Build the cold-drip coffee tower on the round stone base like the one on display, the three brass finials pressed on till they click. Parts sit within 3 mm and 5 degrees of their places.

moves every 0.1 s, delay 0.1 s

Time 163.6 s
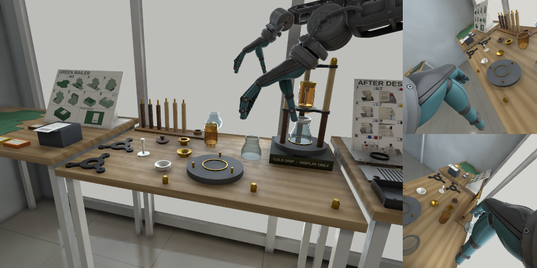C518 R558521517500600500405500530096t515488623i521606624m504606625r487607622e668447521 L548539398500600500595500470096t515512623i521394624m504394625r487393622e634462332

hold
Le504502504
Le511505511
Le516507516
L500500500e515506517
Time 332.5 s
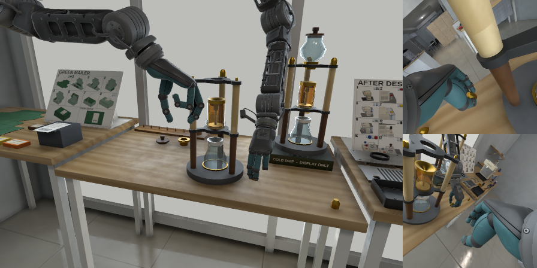C518 R494540394500600500600500504034t515523624i523571626m506571626r490540566e389479426 L548586418498600495534506594014t515469624i524441625m506439626r490460561e578473499

L497435504500508500500t501482494i498508497m499511495r500499497
L496434505500509501500
L496434507500509501500m500510496r500499498
L496434507500510501500
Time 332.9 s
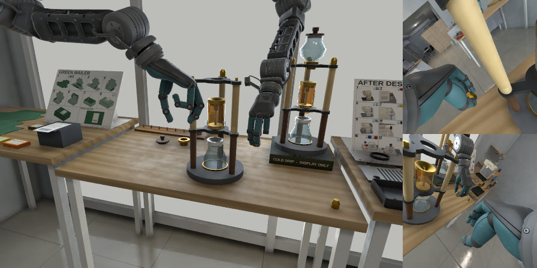C518 R494540394500600500600500504034t515523624i523571626m506571626r490540566e388479426 L547559419498600495545505589013t516469624i524441625m505440625r490459557e593458506

L497435508500510501500
L499435508500510501500
L501437509500510501500
L502440509500510500500
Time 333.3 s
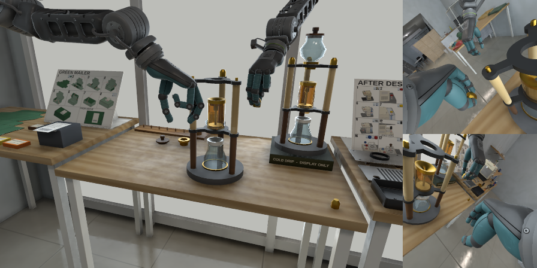C518 R494540394500600500600500504034t515523624i523571626m506571626r490540566e388479426 L546531423497600495557506582013t516469624i524441625m506439626r490458556e605440510

L498452511500510500500
L491467514501509501500
L479487517501508501500
L470502518500507500500
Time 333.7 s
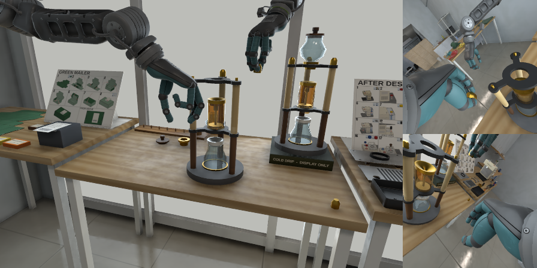C518 R494540394500600500600500504034t515523624i523571626m506571626r490540566e388479426 L545510428496600496568506573013t516469624i524441625m506439626r490458556e609425514

L470508515500505500500
L478507510500504501500
L489505505t500483495i499507498m500511495r500499500
hold
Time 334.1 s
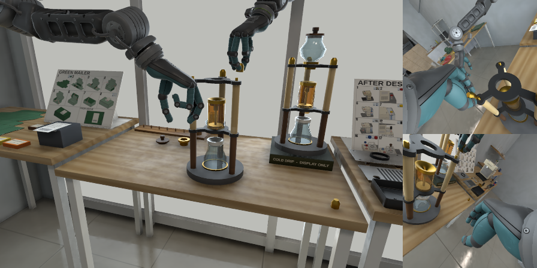C518 R494540394500600500600500504034t515523624i523571626m506571626r490540566e388479426 L534512434496600496574506567013t516469624i524441625m506439626r490458556e608429514

hold
hold
hold
L500502499498500498500
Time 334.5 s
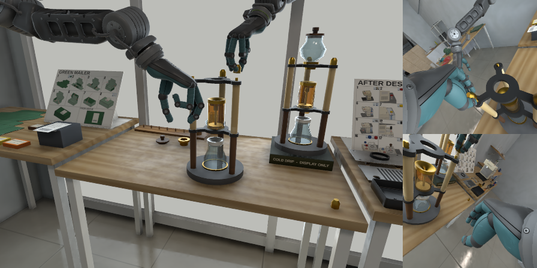C518 R494540394500600500600500504034t515523624i523571626m506571626r490540566e388479426 L533512435495600496574506567013t516469625i524442625m506439626r490457556e608430514

L499505499496500496500
L498506499
L499506500499500499500
hold
